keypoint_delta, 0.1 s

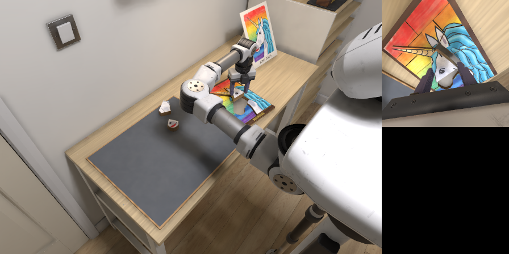R 220 774 917, 0 100 0, 97 0 22, 58. Base. Camera 842, 0 74 67, 100 0 0

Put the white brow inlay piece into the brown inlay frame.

R505502506509499505490499499 B500500500
